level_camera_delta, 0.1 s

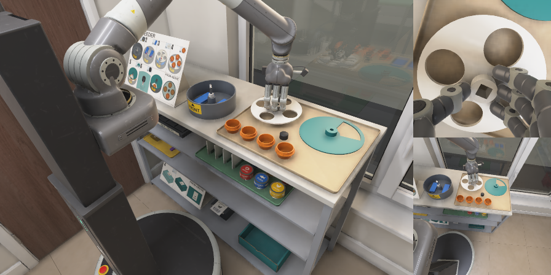R 233 591 922, -1 100 -3, -35 -3 -94, 36, tips 0 -28 176, 30 22 177, 0 31 179, -30 24 177. Base. Camera 649, -6 63 78, 100 9 0

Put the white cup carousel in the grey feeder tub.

R493475503500500500485t500504499i500501500m500491498r500501500 B500500500
